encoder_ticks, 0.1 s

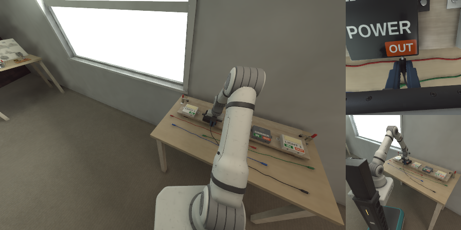R joints 17 43 99 0 38 12, 595 -163 861, 0 0 -100, -49 -87 0, 11. Torso joints 516. Base. Camera 5 148 1551, 71 -2 -70, -2 -100 0
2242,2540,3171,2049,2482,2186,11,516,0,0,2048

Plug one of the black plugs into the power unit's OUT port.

2243,2547,3156,2049,2488,2185,0,516,0,0,2048
